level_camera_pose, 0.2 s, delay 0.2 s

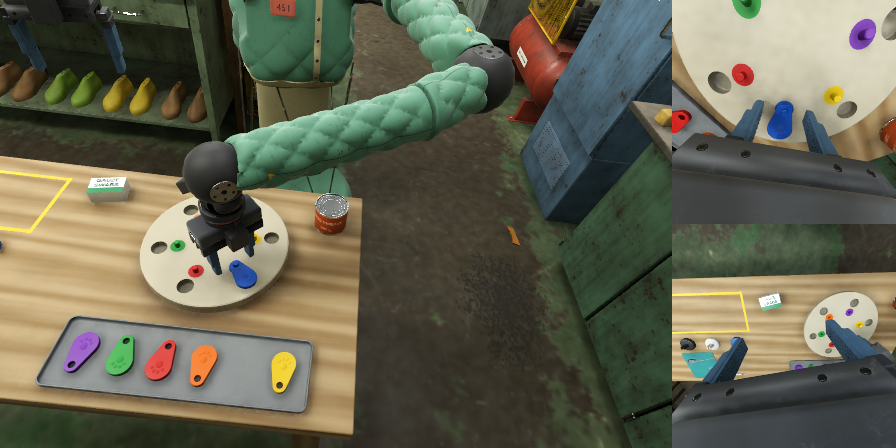R -384 342 602, 0 100 0, 99 0 13, 110. L -134 590 408, 0 100 0, 76 0 65, 56. Camera 1420, 7 76 65, 100 -9 0
R404585401500600500599500513110 L466648352500600500576500565056

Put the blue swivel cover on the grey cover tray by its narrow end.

L466651352500600500576500565056
